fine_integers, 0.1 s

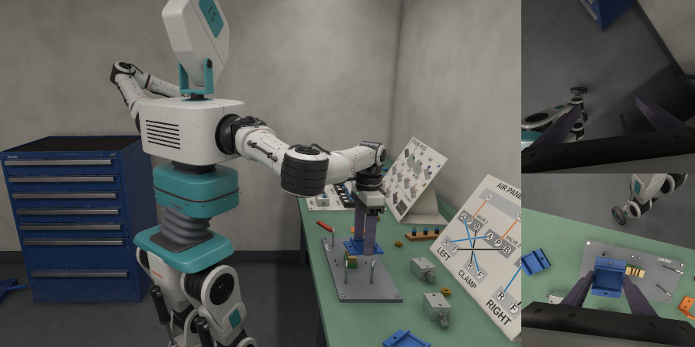R 210 -514 123, 0 0 -100, 71 71 0, 68. L 346 368 210, 0 0 -100, 98 17 0, 128. Base. Camera -640 -896 602, 71 64 -29, 66 -75 -2
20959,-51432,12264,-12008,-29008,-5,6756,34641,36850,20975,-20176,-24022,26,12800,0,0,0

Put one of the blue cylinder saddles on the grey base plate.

20927,-51405,12334,-11999,-29010,5,5650,34577,36867,21001,-20190,-24041,11,12800,-28,-2,-757
